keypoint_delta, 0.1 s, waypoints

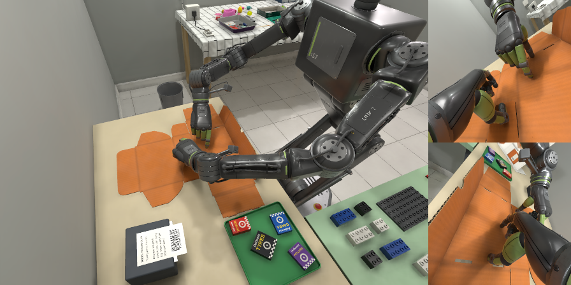R -28 619 610, -1 100 0, 8 0 -100, 48, tips 16 3 124, 15 89 124, 6 44 74, -10 40 66, -21 39 59. L -90 616 505, -21 93 31, 52 37 -77, 26, tips 16 -19 106, 16 -75 108, 6 -44 74, -10 -40 66, -22 -39 60. Base. Camera 1415, 0 73 69, 100 -1 0

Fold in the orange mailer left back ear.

R502517502503501486500501516t499512500i501492501m500500500r500500501l500500500 L502458497507505489492495510t497513511i499492509m500500500r500500500l500500499 B500500499
